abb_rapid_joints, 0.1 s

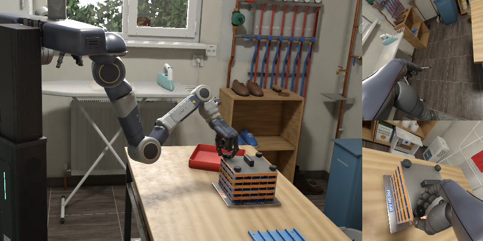R joints 35 29 -25 93 -22 -101 57, 477 -422 140, 0 0 -100, 25 -97 0, 23, tips 15 25 125, 24 64 126, 6 62 126, -10 41 66, -21 39 59. L joints -94 -66 144 125 79 -113 19, 336 358 363, 0 0 -100, -100 0 0, 96, tips 15 12 123, 21 -106 124, 4 -106 125, -13 -107 122, -28 -104 102. Torso joints 657. Base. Camera -905 -1400 746, 72 63 -28, 67 -74 6
T_ROB_R: MoveAbsJ [35.1,28.6,-24.6,93.3,-21.9,-101.2,56.7], vmax, fine, tool0;
T_ROB_R: g_MoveTo 22.7;
T_ROB_R: Set_thumb [15.2,25.3,124.6];
T_ROB_R: Set_index [23.5,64.0,125.6];
T_ROB_R: Set_middle [6.0,62.2,125.8];
T_ROB_R: Set_ring [-9.7,40.5,66.1];
T_ROB_R: Set_little [-21.0,38.9,59.5];
T_ROB_L: MoveAbsJ [-94.4,-66.3,143.8,124.7,79.2,-112.9,18.5], vmax, fine, tool0;
T_ROB_L: g_MoveTo 96.0;
T_ROB_L: Set_thumb [15.0,12.0,123.1];
T_ROB_L: Set_index [21.1,-105.7,124.2];
T_ROB_L: Set_middle [4.0,-106.2,125.3];
T_ROB_L: Set_ring [-12.5,-106.9,121.5];
T_ROB_L: Set_little [-28.1,-104.4,102.2];
Set_torso [657.1];
Set_base [0.0,0.0,0.0];

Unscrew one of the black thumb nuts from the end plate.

T_ROB_R: MoveAbsJ [34.9,28.5,-24.6,93.2,-21.9,-101.2,56.8], vmax, fine, tool0;
T_ROB_R: g_MoveTo 3.2;
T_ROB_R: Set_thumb [17.2,49.3,116.6];
T_ROB_R: Set_index [22.5,52.0,121.6];
T_ROB_R: Set_middle [6.0,52.2,120.8];
T_ROB_R: Set_ring [-9.7,40.5,63.1];
T_ROB_R: Set_little [-21.0,38.9,57.5];
Set_base [-0.1,-0.1,0.0];
